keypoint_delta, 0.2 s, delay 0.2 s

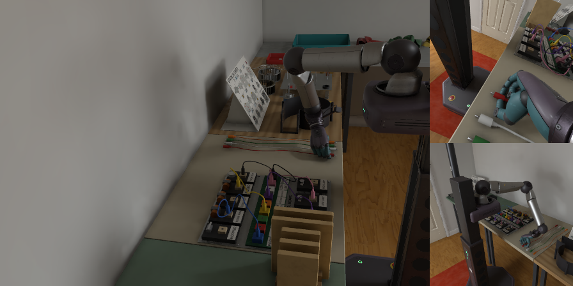R 434 889 1531, 33 94 -7, -23 1 -97, 4, tips 18 30 106, 19 55 108, 6 44 70, -10 41 62, -21 40 56. Base. Camera 885, -3 46 89, 100 6 0

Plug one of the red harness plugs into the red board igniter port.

R500483498499500495501500504t500501500i500497499m500500495r500501496l500501498 B500500500
